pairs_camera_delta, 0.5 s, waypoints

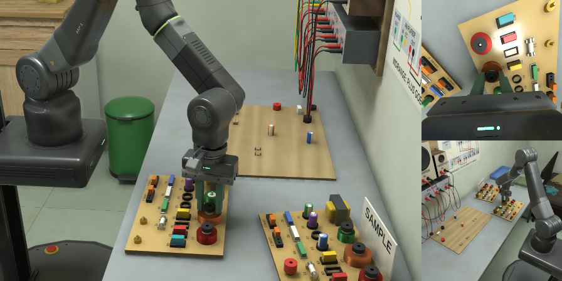R -2 140 1225, -1 89 45, -96 -14 26, 31. Base. Camera 735, 1 -89 -46

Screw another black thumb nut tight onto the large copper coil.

position x=+0 y=+0 z=-1 rotation rx=+0.8 ry=-60.3 rz=-31.0 | base forward=+0 left=+0 turn_left=+0.0
